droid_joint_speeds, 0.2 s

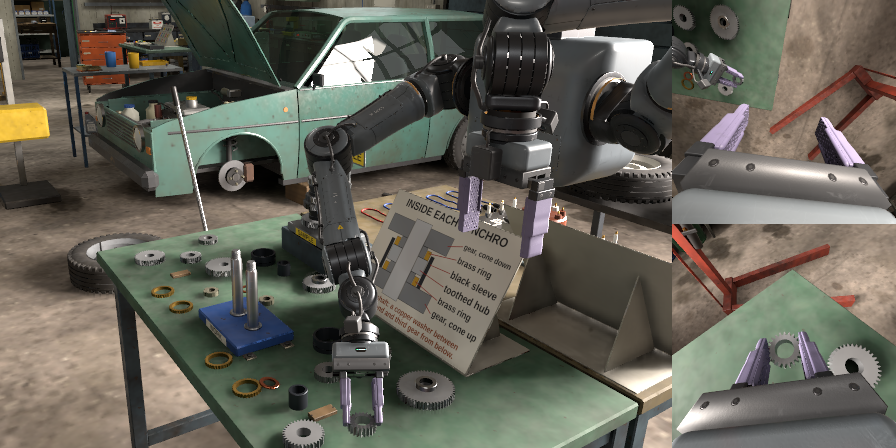R joints 69 9 -112 73 -10 -13 -95, 552 144 67, 39 63 -67, 85 -53 0, 41. L joints 144 40 -139 95 -78 38 132, 500 344 446, 0 0 -100, 0 100 0, 94. Torso joints 553. Base. Camera 1099 861 732, -53 -78 -34, -83 56 1

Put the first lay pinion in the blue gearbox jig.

[0.25, 0.51, -0.05, 0.74, -0.01, -0.38, 0.25, 0.67, 0.02, -0.01, 0.00, -0.02, -0.02, 0.02, -0.02, 0.00, -0.010, 0.000, 0.000, 0.00]
